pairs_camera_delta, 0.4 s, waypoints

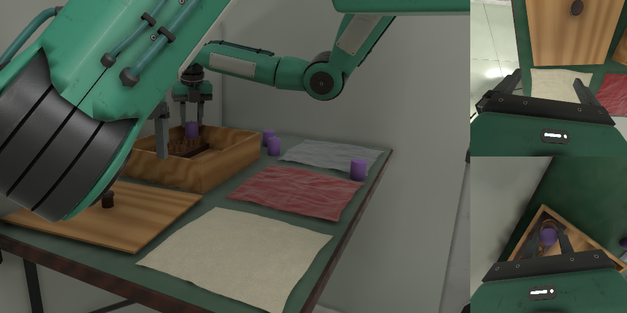R -129 -102 1217, -6 88 46, 96 -8 27, 37. L -165 6 688, -1 95 31, 56 -25 79, 110. Base. Camera 371, 1 -95 -31

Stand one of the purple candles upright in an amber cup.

R: position x=+0 y=+22 z=+7 grip=-2 | L: position x=+0 y=+0 z=+0 rotation rx=+0.0 ry=+0.0 rz=+0.1 | base forward=+0 left=+0 turn_left=+0.0
